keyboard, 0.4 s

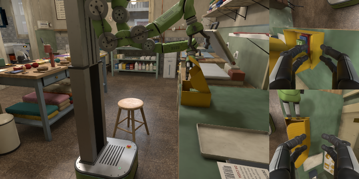R 383 98 1006, 40 91 -11, 88 -41 -23, 41, tips 19 -29 147, 18 29 147, -18 29 147, -18 -29 147. L 371 295 1105, -15 79 -60, 20 62 76, 32, tips 19 24 147, 18 -24 147, -18 -24 147, -18 24 147. Base. Camera 1218, 0 33 94, 100 0 0

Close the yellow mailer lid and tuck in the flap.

R> a10 f31 s2 L> d2 f20 s3 k3 e1 j1
